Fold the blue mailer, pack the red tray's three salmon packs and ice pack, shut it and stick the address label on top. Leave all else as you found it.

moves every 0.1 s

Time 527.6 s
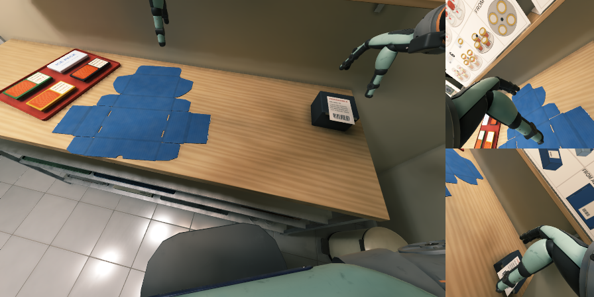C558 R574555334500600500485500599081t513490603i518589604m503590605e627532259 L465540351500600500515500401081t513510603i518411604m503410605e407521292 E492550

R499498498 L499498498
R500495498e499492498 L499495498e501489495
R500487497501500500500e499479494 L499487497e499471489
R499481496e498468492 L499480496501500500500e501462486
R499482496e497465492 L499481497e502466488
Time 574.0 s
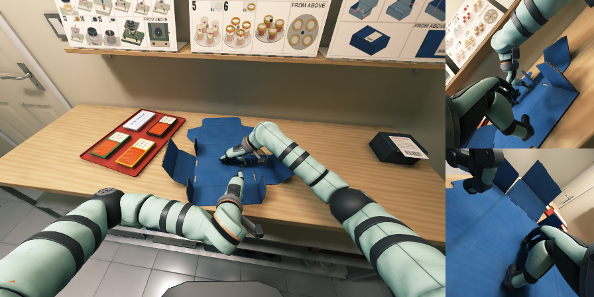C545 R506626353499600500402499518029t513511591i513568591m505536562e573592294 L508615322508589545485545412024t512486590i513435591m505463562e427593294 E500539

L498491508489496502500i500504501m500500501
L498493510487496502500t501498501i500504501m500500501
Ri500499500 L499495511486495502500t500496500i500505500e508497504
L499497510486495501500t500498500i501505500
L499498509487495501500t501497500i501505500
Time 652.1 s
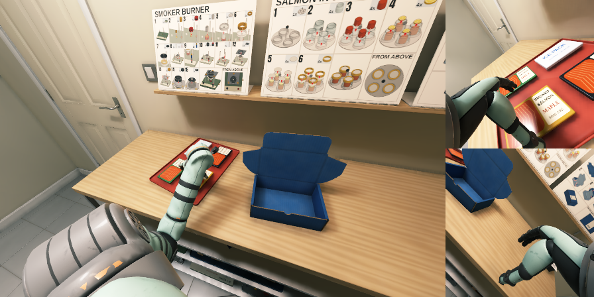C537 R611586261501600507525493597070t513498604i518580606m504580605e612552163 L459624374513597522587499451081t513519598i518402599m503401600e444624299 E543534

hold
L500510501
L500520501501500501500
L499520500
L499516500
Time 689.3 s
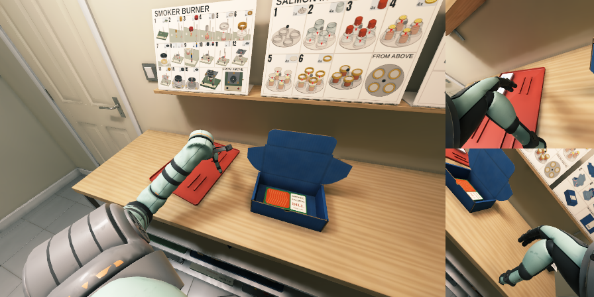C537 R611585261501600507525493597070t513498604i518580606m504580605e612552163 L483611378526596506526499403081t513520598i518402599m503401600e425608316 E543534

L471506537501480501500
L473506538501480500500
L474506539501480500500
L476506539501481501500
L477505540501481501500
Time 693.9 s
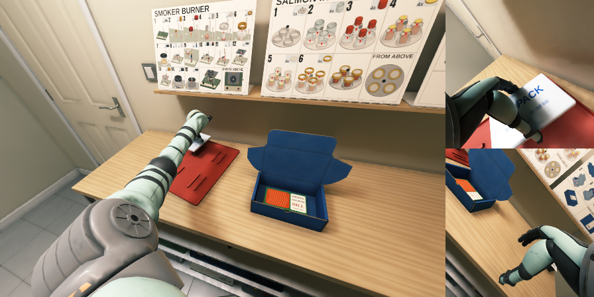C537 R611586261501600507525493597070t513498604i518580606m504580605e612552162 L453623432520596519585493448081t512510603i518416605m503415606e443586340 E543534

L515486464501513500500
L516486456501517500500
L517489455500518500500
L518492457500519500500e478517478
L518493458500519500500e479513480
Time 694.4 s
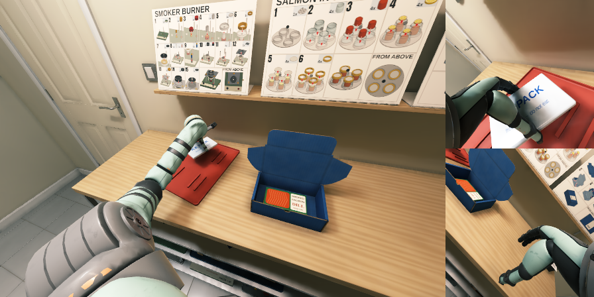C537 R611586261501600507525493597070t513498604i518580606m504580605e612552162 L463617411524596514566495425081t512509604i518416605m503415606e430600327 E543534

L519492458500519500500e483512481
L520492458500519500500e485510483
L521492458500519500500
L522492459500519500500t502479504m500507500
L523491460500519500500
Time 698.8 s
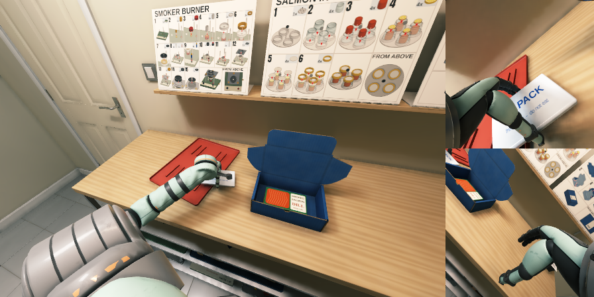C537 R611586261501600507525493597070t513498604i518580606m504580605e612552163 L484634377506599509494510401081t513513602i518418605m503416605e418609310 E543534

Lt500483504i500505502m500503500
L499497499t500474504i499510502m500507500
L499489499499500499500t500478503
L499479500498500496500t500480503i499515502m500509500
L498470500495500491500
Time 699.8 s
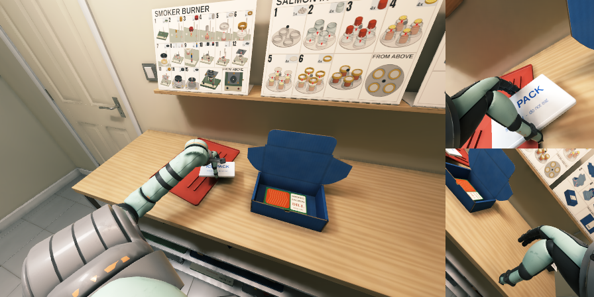C537 R611585261501600507525493597070t513498604i518580606m504580605e612552163 L484621377521598502495503400081t513509603i518416605m503416605e416606312 E543534

L505484484500503500500
L511471468500506500500
L520472463500507500500
L530479464499507500500
L537485467499508500500
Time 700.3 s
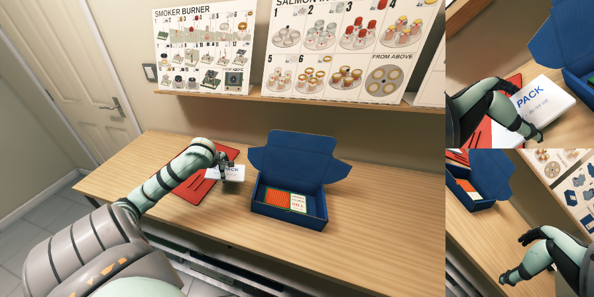C537 R611585261501600507525493597070t513498604i518580606m504580605e612552163 L493611363521598500485503401081t512509603i518416605m503416605e418604316 E543534

L541490470500508500500
L544494473500508500500
L545496476499508500500e541506514
L546498478499508500500
L547499480500507499500
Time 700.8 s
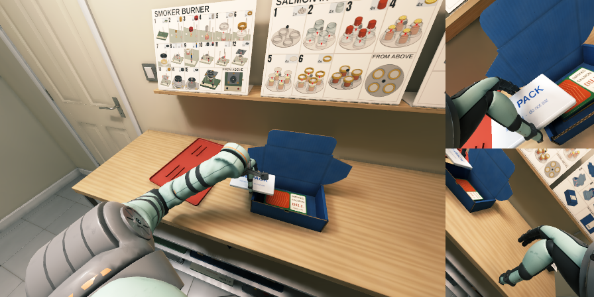C537 R611586261501600507525493597070t513498604i518580606m504580605e612552163 L519609348520598496470502405081t512509603i518416605m503416605e437606324 E543534

L548501483500504499500
L549502484
L549504486
L545504489500501499500
L527502493
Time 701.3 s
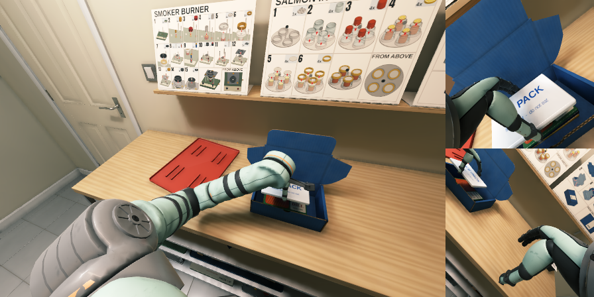C537 R611586261501600507525493597070t513498604i518580606m504580605e612552163 L545612341520598495467502406081t512509603i518416605m503416605e462607325 E543534

hold
hold
hold
hold
hold
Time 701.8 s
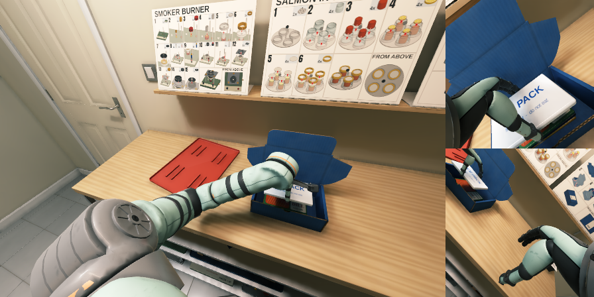C537 R611586261501600507525493597070t513498604i518580606m504580605e612552162 L546612340521598495467503406081t512509603i518416605m503416605e464607325 E543534

hold
hold
L498498500
hold
Lt500480503m501508501
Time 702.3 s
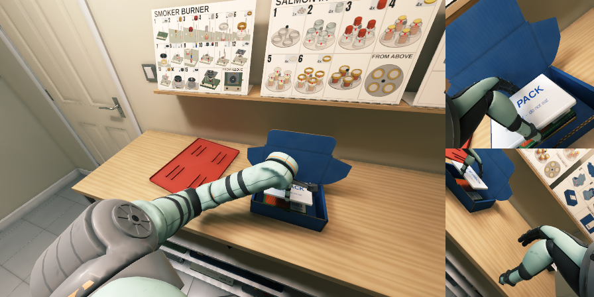C537 R611586261501600507525493597070t513498604i518580606m504580605e612552162 L545612341521598495467503406081t512509603i518416605m503416605e464607325 E543534

hold
L501508502
L504524506
L504532508
L502530505
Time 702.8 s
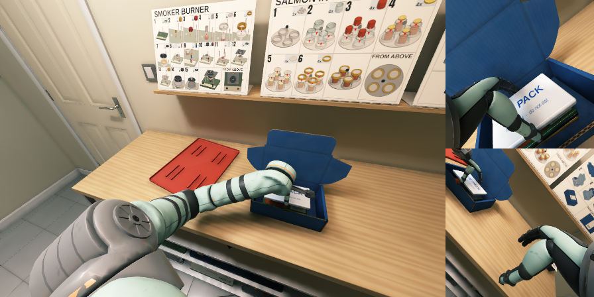C537 R611586261501600507525493597070t513498604i518580606m504580605e612552162 L547623343520598495467502406081t512509603i518416605m504415605e461608325 E543534

L500524502
L499516500
L499509499t501490502i499506501m500504500
Lt501500500i500501500m500501500
Lt500501500i500499500m500499500
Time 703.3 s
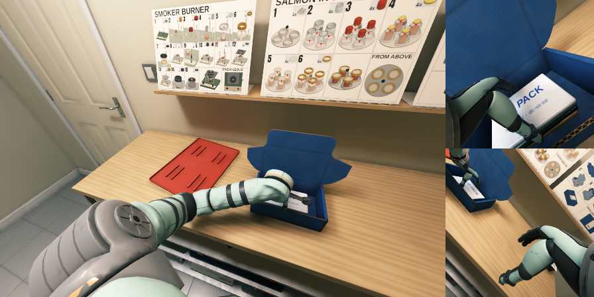C537 R611586261501600507525493597070t513498604i518580606m504580605e612552163 L548630343520598495467502406081t513511603i518415605m504415605e459609323 E543534

L499500500t500501500i500499500m500498500
Lt500501500i500498500m500497500
Lt500501500i500498500m500497500
Lt500504498i500494497m500494498
Lt500503498
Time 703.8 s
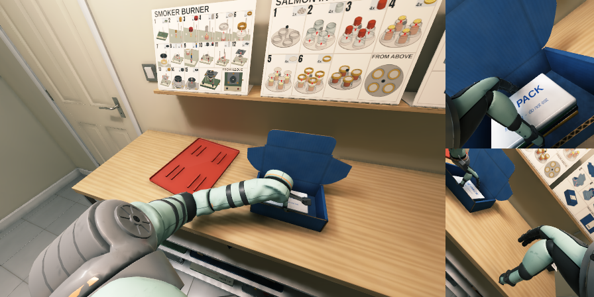C537 R611586261501600507525493597070t513498604i518580606m504580605e612552163 L548630343520598495467502406081t513515602i518411604m504409604e459609323 E543534

Lt500501499i500496498
hold
Lt500499500
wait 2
L499476497e508495505
L501454494e518492507
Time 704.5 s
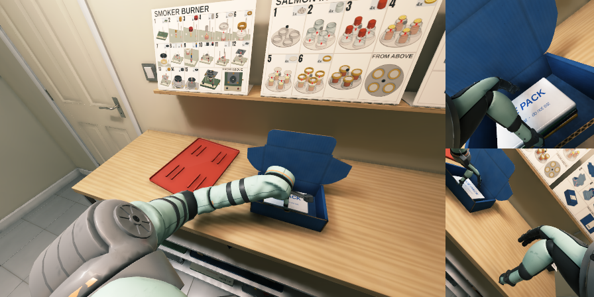C537 R611585261501600507525493597070t513498604i518580606m504580605e612552162 L548623343521598495467503406081t513514601i518411604m504407603e460608324 E543534

L504447491501501501500e526492505
L507447488502503501500e531490503
L512449486504508501500
L516451484507513502500
L520454481509514503500
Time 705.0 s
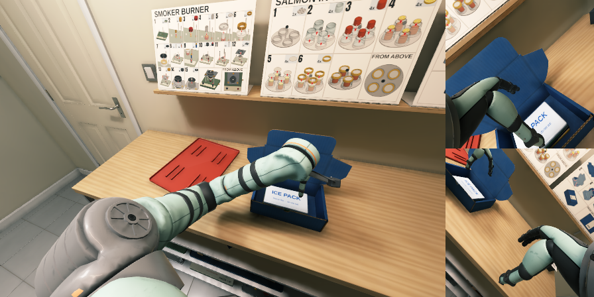C537 R611586261501600507525493597070t513498604i518580606m504580605e612552163 L554596336518598501453509412081t513514601i518411604m504407603e476602327 E543534

L524457480509514502500
L528460480508515502500
L530462480508515502500
L533464480508514502500
L532468482508513501500
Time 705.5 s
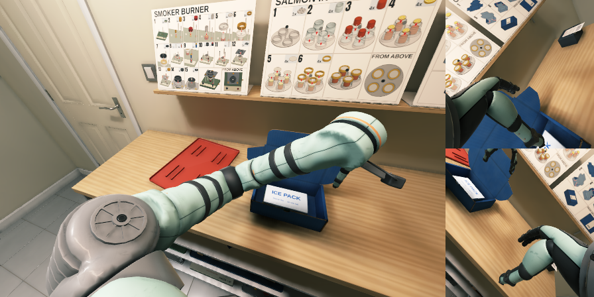C537 R611586261501600507525493597070t513498604i518580606m504580605e612552163 L572575325515598512431519430081t513514601i518410604m504407603e496587327 E543534

L519480490505509500500
L504492497
hold
hold
hold
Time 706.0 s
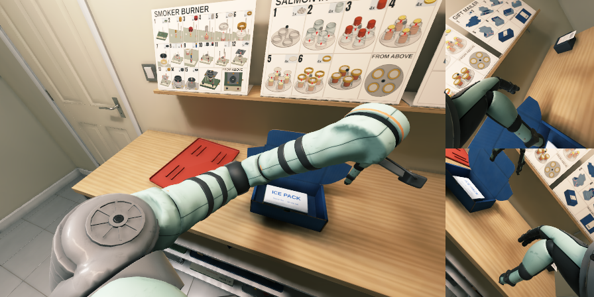C537 R611586261501600507525493597070t513498604i518580606m504580605e612552163 L575572324515598514427521435081t513514601i518410604m504407603e500582327 E543534

hold
hold
Lt500499501i500498499
Lt500498502i500499500m500501501
Lt500496502i500501500m500502501
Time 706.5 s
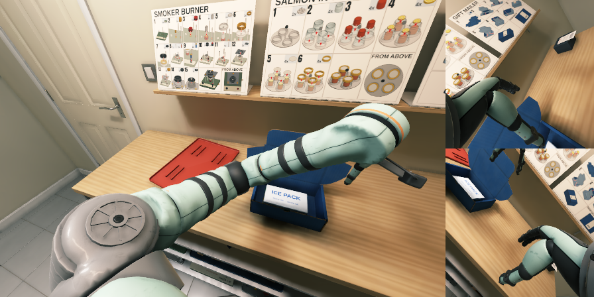C537 R611586261501600507525493597070t513498604i518580606m504580605e612552163 L575572324515598514427521435081t513514602i518410604m504408604e500582327 E543534

Lm500503501
Lm500502501
hold
hold
hold
B499499503
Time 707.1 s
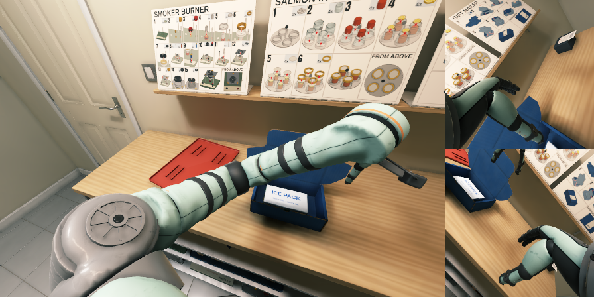C537 R611586261501600507525493597070t513498604i518580606m504580605e612552163 L575572324515598514427521435081t513510603i518411604m504410605e500582327 E543534

B496496514
B492491529
B489486544
B486482556
B484479563
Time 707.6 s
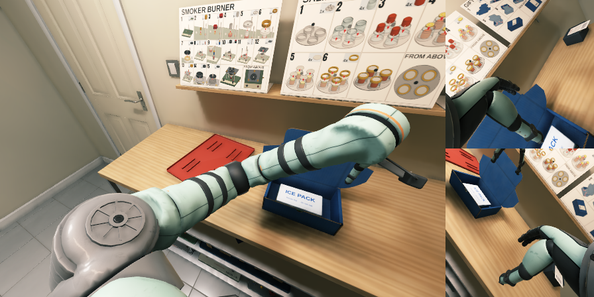C537 R611585261501600507525493597070t513498604i518580606m504580605e612552162 L575572323516598514427521435081t513510603i518411604m504410605e500582326 E543534

B483478567
B483479566
B485481560
B487484551
B490488538
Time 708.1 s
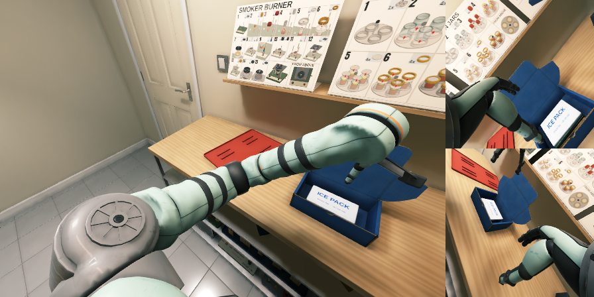C537 R611586262501600507525493597070t513498604i518580606m504580605e612552163 L575572324516598514427521435081t513510603i518411604m504410605e500582328 E543534

B494493522
hold
hold
hold
hold
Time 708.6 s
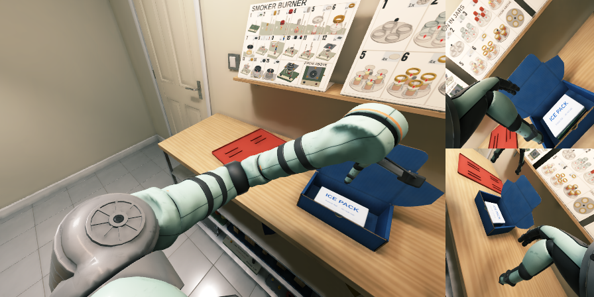C537 R611586261501600507525493597070t513498604i518580606m504580605e612552163 L575572324515598514427521435081t513510603i518411604m504410605e499582327 E543534

hold
hold
R499503500e501501502 L498503500e501506499
R499511501e502504502 L499512501e504517497
R499518501e502509501 L499519502e507528496
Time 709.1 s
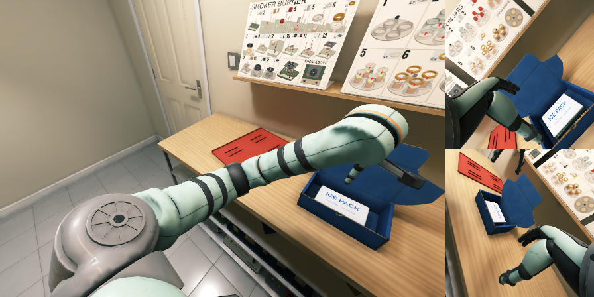C538 R610586261501600507525493597070t513498604i518580606m504580605e611551162 L575573323516598514427521435081t513510603i518411604m504410605e500584326 E543534

R499519501e502511501 L499520501e511534493
R499516500e502510500 L499516500e515534486
R498507499 L498507499e517530477
R497499498 L497498498e514519475
Le506506486
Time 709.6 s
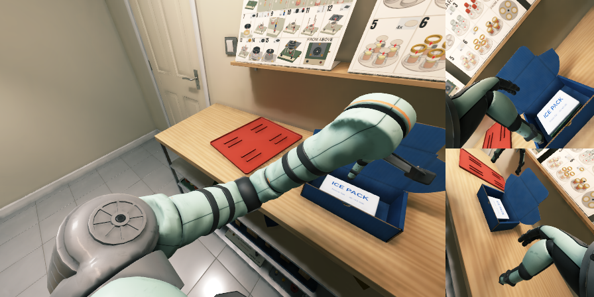C539 R607584257501600507525493597070t513498604i518580606m504580605e608544158 L571571320516598514427521435081t513510603i518411604m504410605e503590313 E543534

L497498498
hold
hold
E494500
E474499
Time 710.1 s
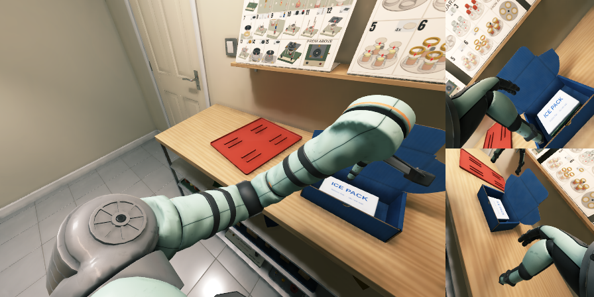C539 R607584258501600507524493597070t513498604i518580606m504580605e609545159 L571571321515598514428521434081t513510603i518411604m504410605e504591312 E543534

E442498
E410497
E387496
E381496
E392496
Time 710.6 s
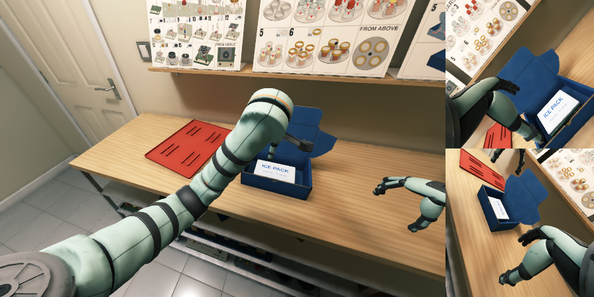C540 R582584305498600507479493597070t513498604i518580606m504580605e629545217 L522571344507598520465521409081t513510603i518411604m504410605e466591307 E516533

E419497
hold
hold
hold
hold
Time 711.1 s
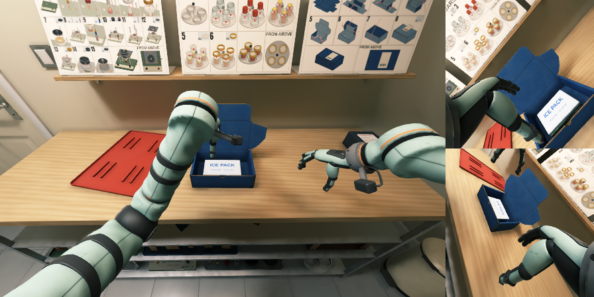C539 R558584325496600506453493588070t513498604i518580606m504580605e627545254 L489571347502598521491521403081t513510603i518411604m504410605e445591295 E500533

hold
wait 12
L502484512501499500500t500492501i500508501m500504500e489476515
L506470527501498500500t500486501i500513501m500509500e482452527
L506466533501497499500t500484501i500515501m500512500e490449523
L506466535502497499500t500487500i500513500m500512500e500455516
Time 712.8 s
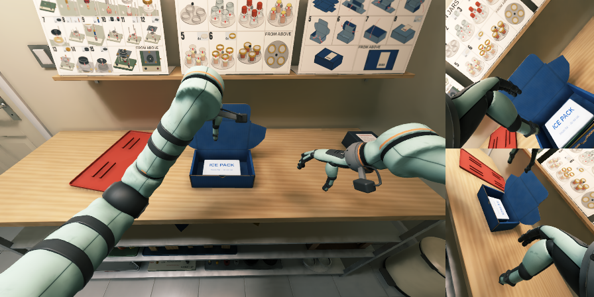C539 R558584326496600506452493588070t513498604i518580606m504580605e627545254 L492562357501598521494521403064t513498604i518424605m504418605e442576303 E500533

L506468536503497499500t500487500i500513500m500512500e507460511
L506473537503497499500t500494500i500505500m500512500e511465507
L505484540503497499500t500494500i500505500m500510500
L504495540503497499500t500495500i500503500m499500500
L501498525t500499500i500502500m500501500
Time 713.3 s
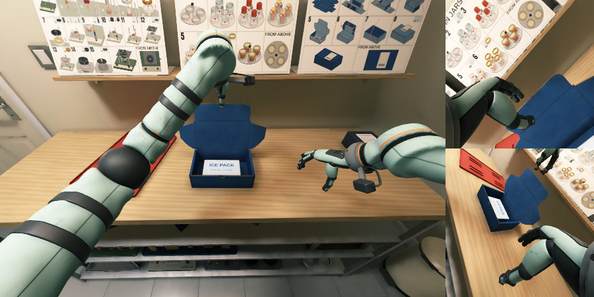C539 R558585325496600506453493588070t513498604i518580606m504580605e627545254 L495552379500597524500524403038t513485604i518436605m503434605e447556307 E500533

L499498508t500498500i500502500m500502500
Lt501491498i500507499m500506499
Lt500501500i500501500m500501500
L499498498501500500500t500502500i500498500m500501500
hold
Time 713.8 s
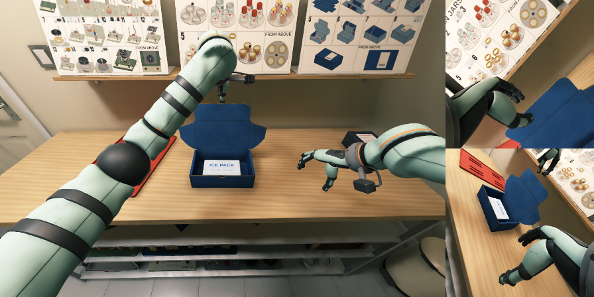C539 R558584325496600506452493588070t513498604i518580606m504580605e627545254 L496551381500597526500526403033t513483604i518439605m503436605e447555307 E500533

L499503500t500497500i500503500m500505500
L499511502
L499515503t500500501i500499500m500499500
L499516504500501500500t500492499i500504499m500502499
L499514503t500499500i500502500m500502500
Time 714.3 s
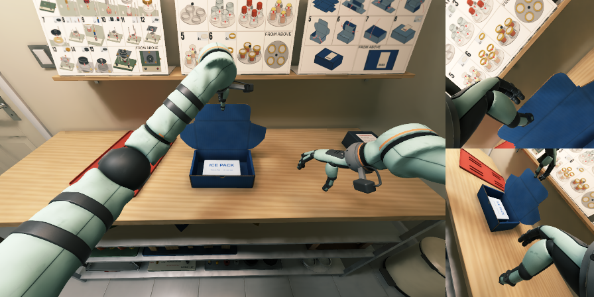C539 R558584325496600506452493588070t513498604i518580606m504580605e627545254 L496558383500597526500526403029t513481604i518440605m503439605e446559307 E500533

L498510501t500496500i500504500m500504500
L499507500t500497501i500503501m500504501
L499506500t500497500i500503500m500504500
L499504500t500496500i500504500m500505500
Lt500495500i500505500m500505500
